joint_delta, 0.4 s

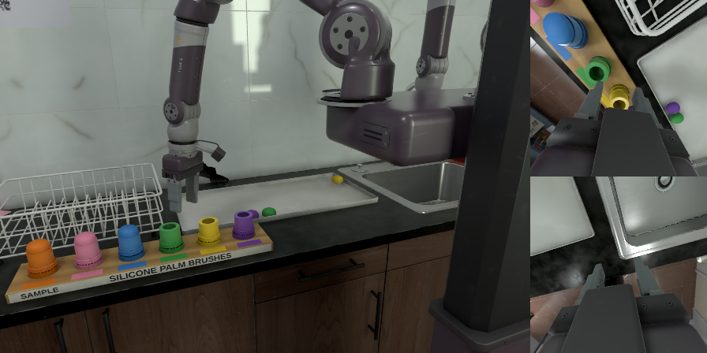R joints 6 16 42 119 3 -5 -3, 333 -216 199, 12 -2 -99, -10 -99 0, 56. L joints 45 44 34 88 -3 10 4, 336 469 123, 5 6 -100, 72 -70 -1, 55. Torso joints 920. Base. Camera -492 554 451, 89 -32 -31, -34 -94 -2

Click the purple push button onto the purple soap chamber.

R500499501500496500503500 L359498528526498471521500 B500500500
